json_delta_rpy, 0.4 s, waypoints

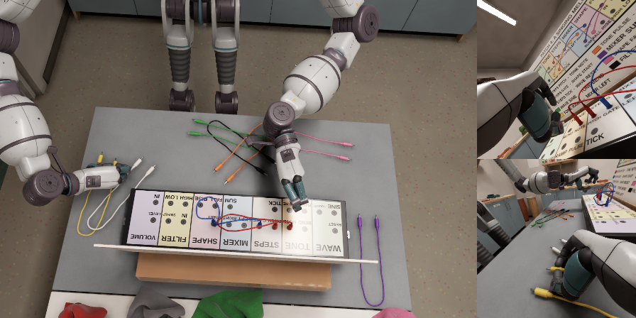R 520 -225 3, -61 6 -79, 8 100 1, 0, tips 24 43 133, 28 68 135, 8 54 87. L 669 322 132, 70 32 -63, -65 -6 -75, 7, tips 24 -39 133, 26 -78 136, 9 -55 93. Base. Camera 1039 150 1194, -43 1 -90, -4 100 3

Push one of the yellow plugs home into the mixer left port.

{"right": {"position": {"x": -0.2, "y": 0.5, "z": 30.3}, "rotation": {"roll": 0.1, "pitch": 0.2, "yaw": -0.3}, "thumb": {"thumb_x": 0.0, "thumb_y": 3.5, "thumb_z": -1.0}, "index": {"index_x": 0.0, "index_y": -3.5, "index_z": -1.0}, "middle": {"middle_x": 0.0, "middle_y": 1.0, "middle_z": -4.9}}, "left": {"position": {"x": -0.4, "y": 0.0, "z": -0.6}, "thumb": {"thumb_x": -0.2, "thumb_y": 0.4, "thumb_z": -0.2}, "index": {"index_x": -0.2, "index_y": -0.3, "index_z": -0.3}, "middle": {"middle_x": 0.0, "middle_y": 0.9, "middle_z": -0.5}}, "base": {"forward": 0.0, "left": -0.4, "turn_left": 0.0}}
